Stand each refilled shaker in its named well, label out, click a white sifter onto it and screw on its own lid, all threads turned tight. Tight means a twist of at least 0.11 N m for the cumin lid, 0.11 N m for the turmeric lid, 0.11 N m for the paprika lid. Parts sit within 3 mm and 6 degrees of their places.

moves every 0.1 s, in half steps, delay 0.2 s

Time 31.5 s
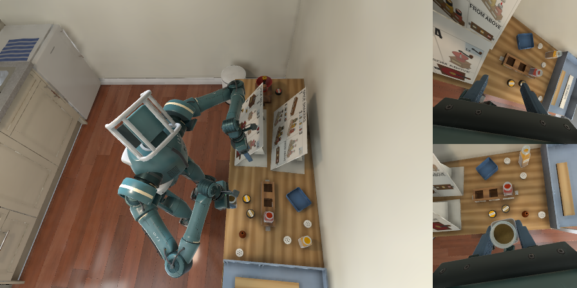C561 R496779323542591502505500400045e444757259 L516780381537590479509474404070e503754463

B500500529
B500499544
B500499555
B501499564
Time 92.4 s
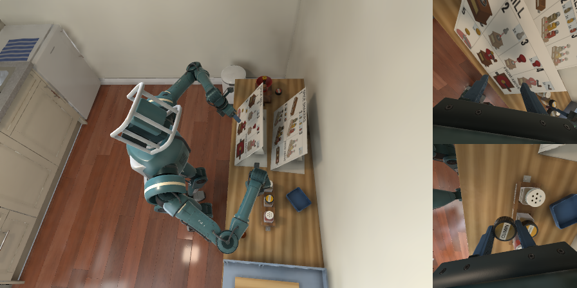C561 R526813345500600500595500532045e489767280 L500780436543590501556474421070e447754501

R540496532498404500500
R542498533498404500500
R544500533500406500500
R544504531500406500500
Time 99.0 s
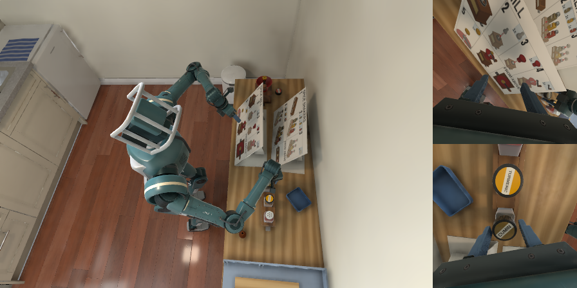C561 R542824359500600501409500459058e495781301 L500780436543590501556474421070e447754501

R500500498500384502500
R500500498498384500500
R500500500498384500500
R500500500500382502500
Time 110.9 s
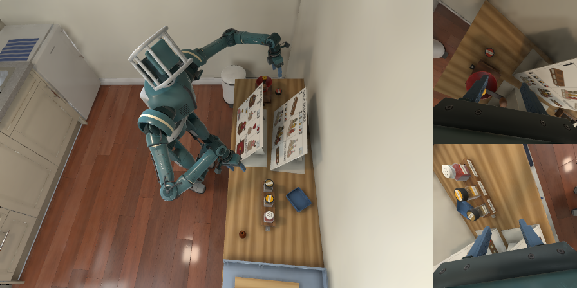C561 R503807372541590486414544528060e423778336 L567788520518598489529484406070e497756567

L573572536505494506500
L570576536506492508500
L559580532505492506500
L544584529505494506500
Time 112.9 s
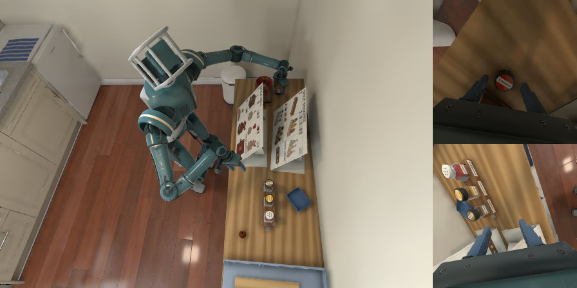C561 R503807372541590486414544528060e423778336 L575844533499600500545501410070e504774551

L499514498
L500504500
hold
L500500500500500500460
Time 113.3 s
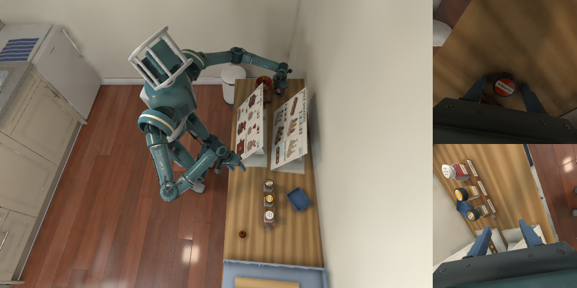C561 R503807372541590486414544528060e423778336 L575848532499600500544500410070e504776550

L500500500500500500460
L500500500500500500460
L500500500500500500460
L500500500500500500460
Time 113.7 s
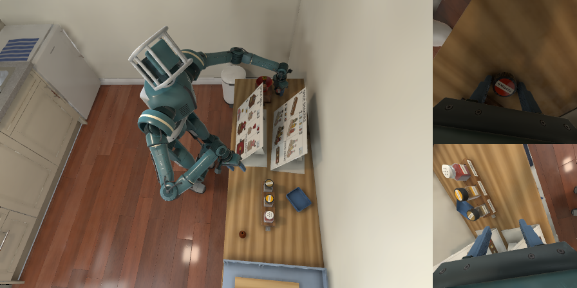C561 R503807372541590486414544528060e423778336 L575848532499600500544501410047e504776550

L500500500500500500490
L500500500500500500490
L500500500500500500490
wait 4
L500476500500500497500
L504452499499498496500
L523434487498494491500
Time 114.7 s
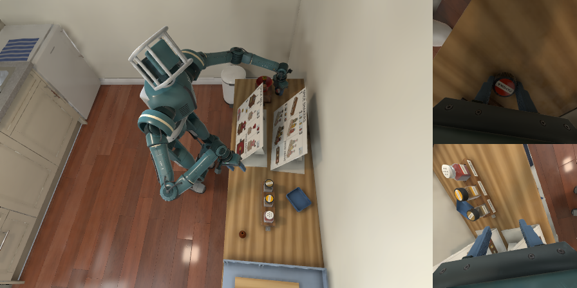C561 R503807372541590486414544528060e423778336 L575847532500600500544501410045e504775552

L537424473497492490500
L528412462497490487500e511464501
L508406462497488487500
L485402466497488487500
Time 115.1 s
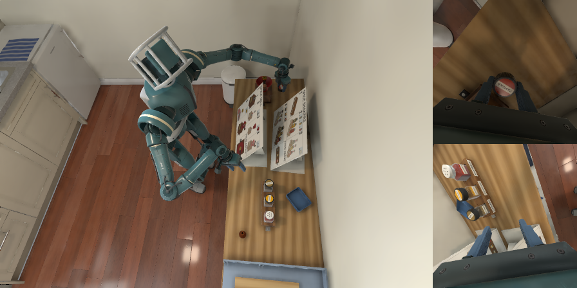C561 R503807372541590486414544528060e423778336 L580832528507600499548496413045e505769552

L469406468497488487500
L462408469496488488500
L455408467496488488500
L451410468496490488500
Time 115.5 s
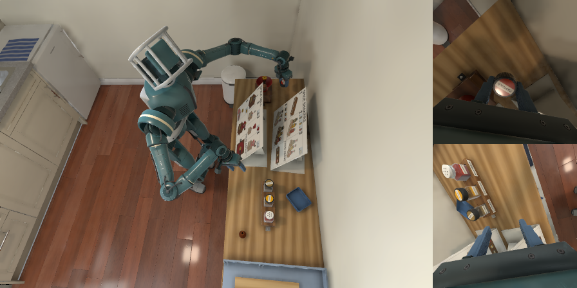C561 R503807372541590486414544528060e423778336 L577811521518598499555489418045e502762560

L448414468496490488500
L447416466493490488500
L445416465493490488500
L445416465494488489500
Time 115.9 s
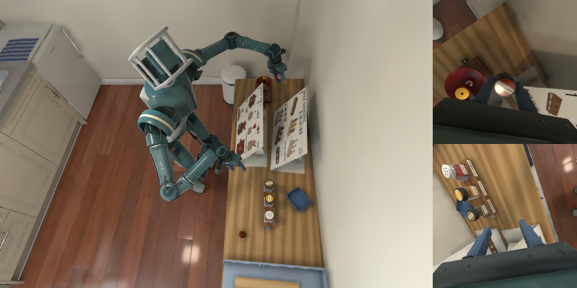C561 R503807372541590486414544528060e423778336 L567794514527596497560481422045e499758565

L445416465494488489500
L447422466494490489500
L451428468494492489500
L460442473495494491500
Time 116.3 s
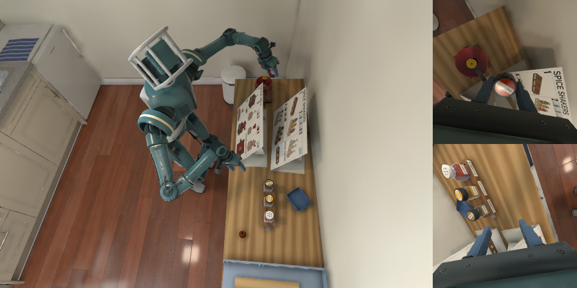C561 R503807372541590486414544528060e423778336 L554773506538593495564470429045e498753566

L474460480498496494500
L487480490
hold
L500500500
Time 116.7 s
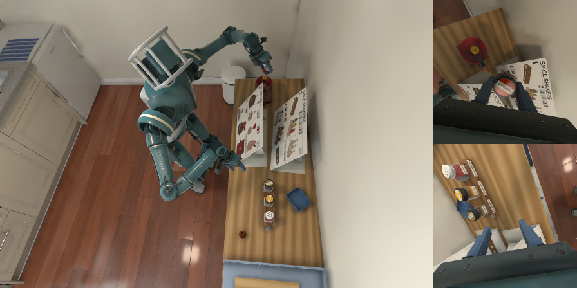C561 R503807372541590486414544528060e423778336 L547762501544590495565464433045e499750564

hold
hold
B501498498
B502494494
L500500497500498500500 B503490490
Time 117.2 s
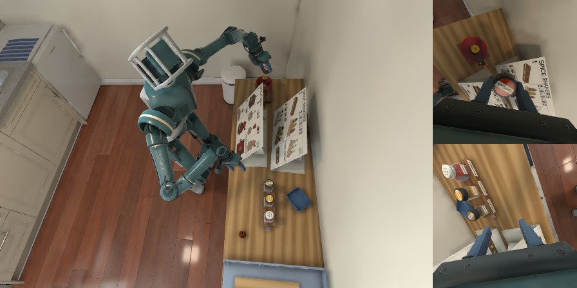C561 R503807372541590486414544528060e423778336 L547762500543590495565465433045e500750564

B504486486
B506482482
B507478478
B507475475
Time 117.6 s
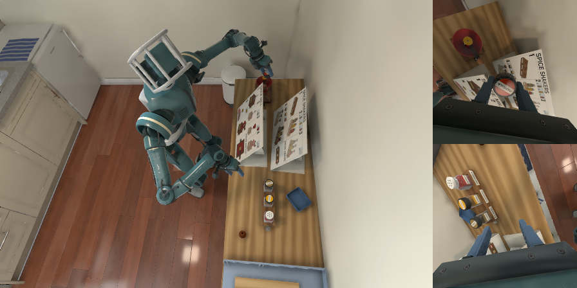C561 R499807362541590485416544531060e417778329 L548762489543590493563464431045e504750554

B508472472
B509469469
B510467466
B510465465
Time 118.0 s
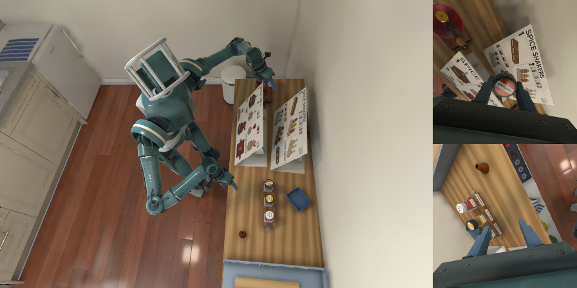C561 R491807345540590482418544537060e409778320 L549762468543590490558464427045e508750539

B511463463
B511462462
B511462462
B511462462
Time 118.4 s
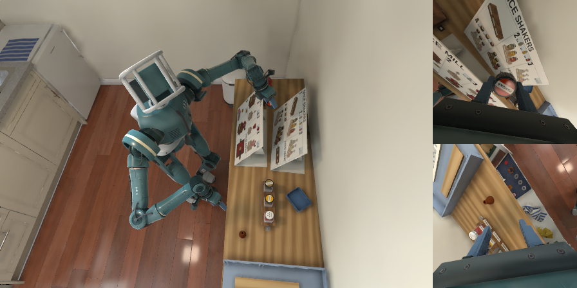C561 R476807321537590478423544546060e393778305 L547762436541590486550465421045e515750512

B511462462
B511462463
B510464464
B510466465
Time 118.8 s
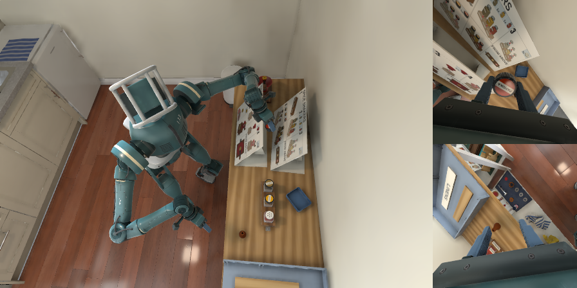C561 R458807297535590474429544555060e373778291 L542762403539590481540465415045e519750482

B509468468
B509471471
B508473474
B507477476
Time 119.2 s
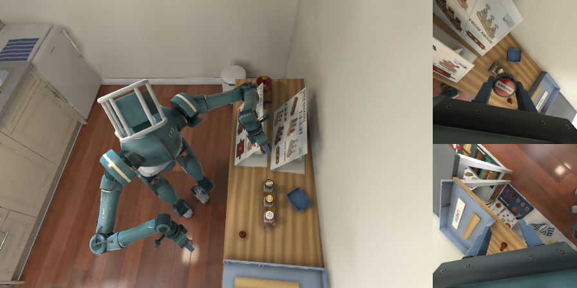C561 R440807277532590470435544562060e354778280 L534762375537590477531465412045e519750455

B506480480
B505484484
B504488488
B503492492
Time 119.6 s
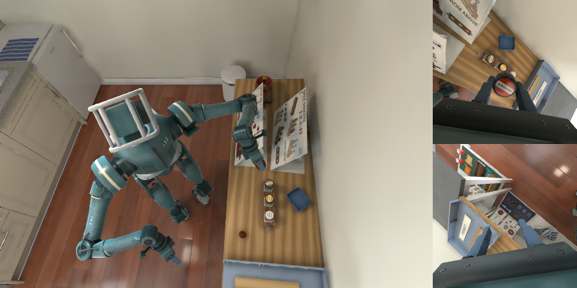C561 R427807266530590468439544566060e340778274 L527762356536590475525465410045e517750436

B501496496
L501500503
Le498492510
hold
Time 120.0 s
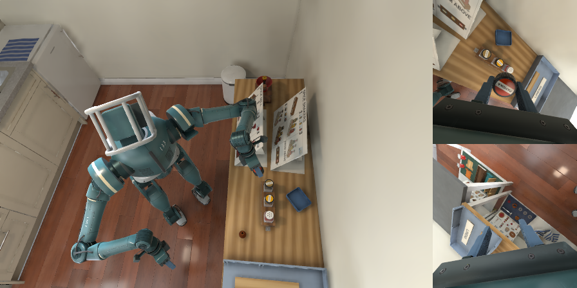C561 R422807262529590467440544567060e335778272 L525762351535590474523465409045e516750430

hold
L506518485500488506500
L512536468497476514500
L517556449496464522500
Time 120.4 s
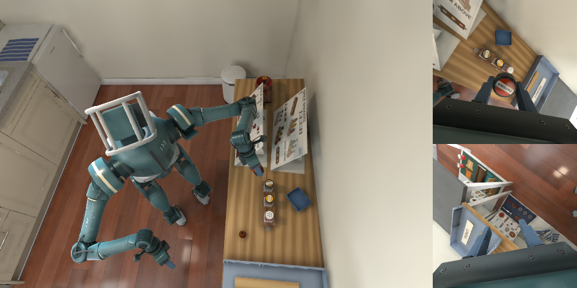C561 R422807262529590467440544567060e335778272 L525763350534590475527465410045e516749429

L521568437495454526500
L524576430497448526500
L522578429499446525500
L522580429499444525500
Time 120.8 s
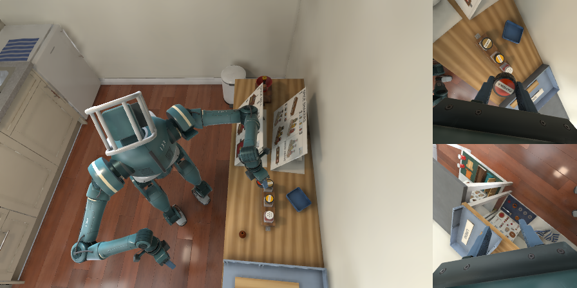C561 R422807262529590467440544567060e335778271 L530777338524595482560471426045e517754417

L524578430500444523500
L525578428502442522500
L524576430505442521500
L523574434506446517500
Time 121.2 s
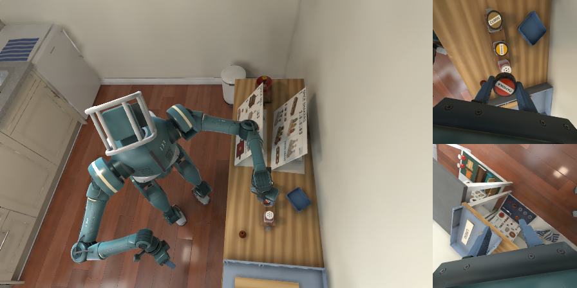C561 R422807262529590467440544567060e335778271 L534792324513599490587483453045e516758404

L520570441507450515500
L513560458507458511500
L507546475504470506500
L504524489501484503500
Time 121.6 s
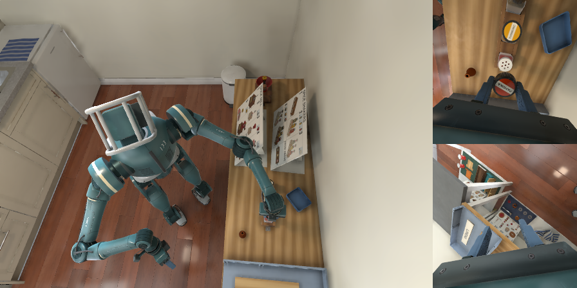C561 R422807262529590467440544567060e335778271 L539810310501600499600499494045e506762378

hold
hold
hold
hold
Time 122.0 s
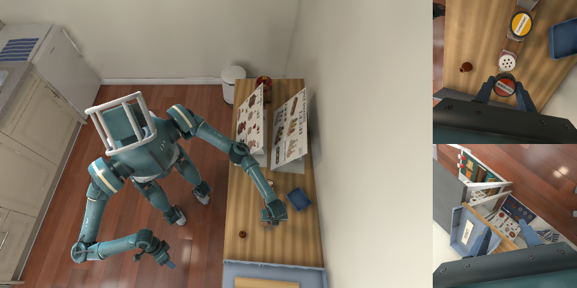C561 R422807262529590467440544567060e335778271 L539813309500600500600500501045e504762375

L500508517
L498518533
L497526542
L497526535
L499524521
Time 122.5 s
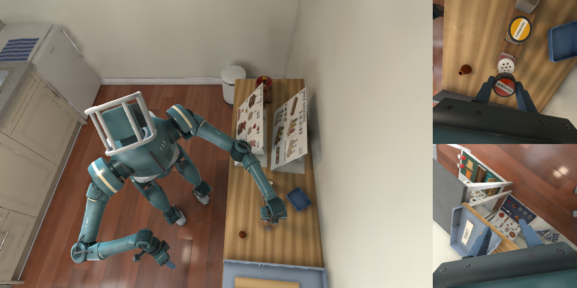C561 R422807262529590467440544567060e335778271 L539816314500600500600500501045e508766383

L500522506
L500520500
L500518500
L500518500
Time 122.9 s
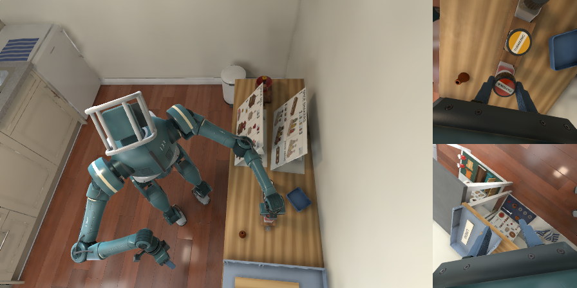C561 R422807262529590467440544567060e335778271 L539820317500600500600500501045e509768386

L500516500500504500500
L500510500500526500500
L500506500498554499500
L500506500500586500500
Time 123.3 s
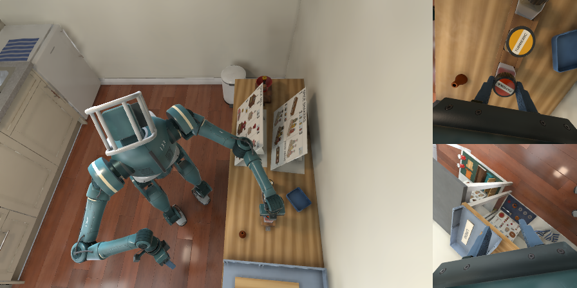C561 R422807262529590467440544567060e335778271 L539824317500600500600500497045e508769386

L500506500500606500500
L500506500500614500500
L500506500500612500500
L500506500500586500500
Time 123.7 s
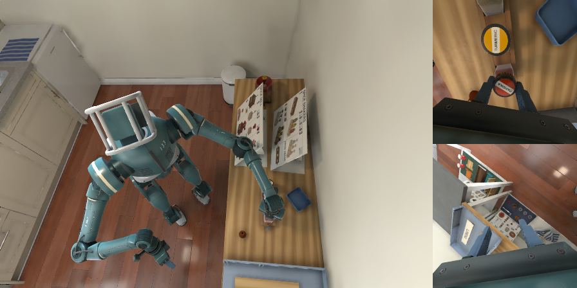C561 R422807262529590467440544567060e335778271 L539824317500600500577500436045e509768386

L500506500500558500500
L500506500500544500500
L500506500500540500500
L500506500500538500500
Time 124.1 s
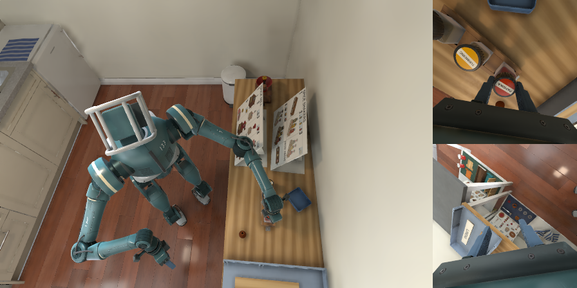C561 R422807262529590467440544567060e335778271 L538824317500600500530500405045e509767386

L500506500500546500500
L502506501500572500500
L502506501500600500500
L500506500500616500500
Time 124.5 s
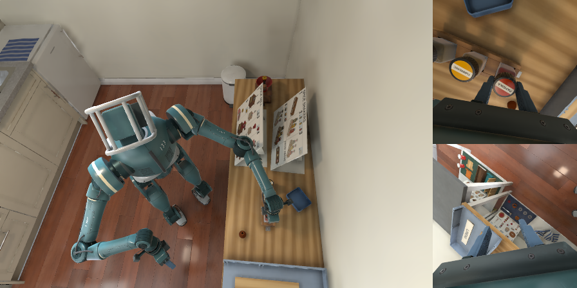C561 R422807262529590467440544567060e335778271 L538824317500600500496500400045e509767386

L500506500500612500500
L502506501500586500500
L502504501500556500500
L500504500500542500500
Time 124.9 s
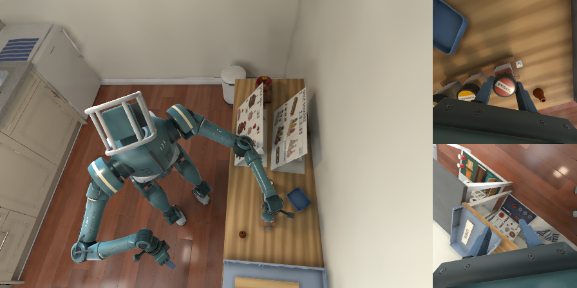C561 R422807262529590467440544567060e335778271 L538824317500600501431500428045e509766386

L500504500500540500500
L500504500500540500500
L502504501500544500500
L502506501500572500500
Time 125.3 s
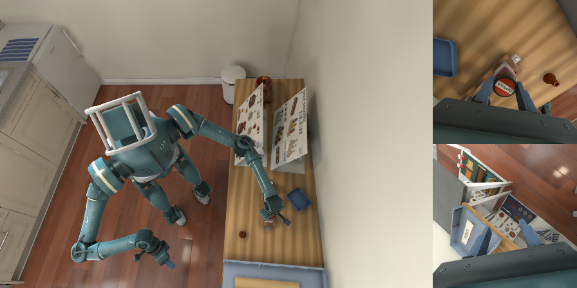C561 R422807262529590467440544567060e335778271 L538824317500600501408500460045e509766386

L502506501501602498500
L502506501501614498500
L502506501500618500500
L502506501500620500500
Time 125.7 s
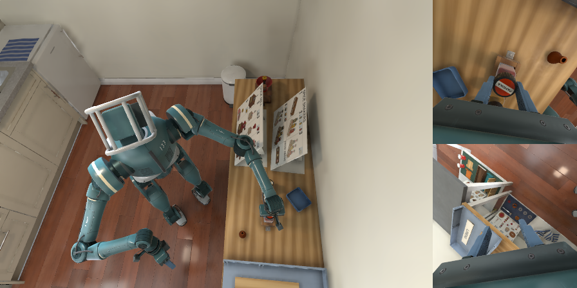C561 R422807262529590467440544567060e335778271 L538824317500600501400500508045e509765386

L502506501499618497500
L502506501499618497500
L502506501499618497500
L502506501501618498500
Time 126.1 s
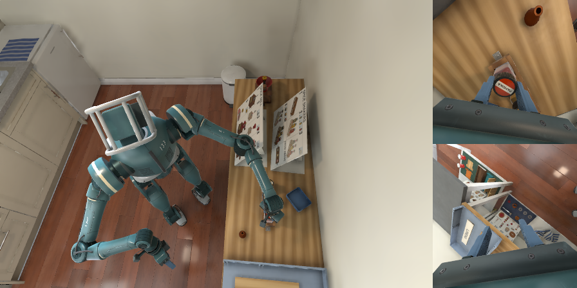C561 R422807262529590467440544567060e335778271 L538825317500600500452500588045e510764386

L503506499501620498500
L503506499501618498500
L500506500499608497500
L502504501498570499500
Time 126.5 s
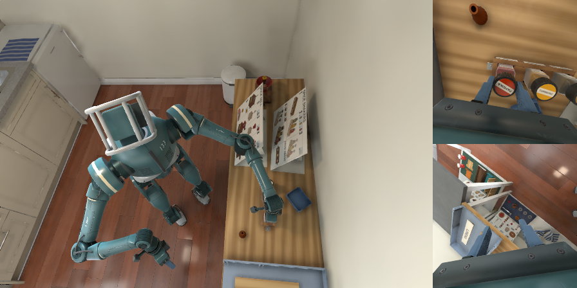C561 R422807262529590467440544567060e335778271 L538825317500600500537500593045e510763386

hold
hold
hold
L502502501500502500513
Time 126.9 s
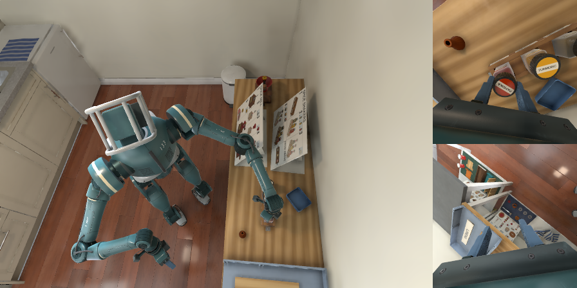C561 R422807262529590467440544567060e335778271 L538825317500600500571501570045e510763387

L502500501501496498500
L500500500501474498500
L499498497500450500500
L499500497500422500500
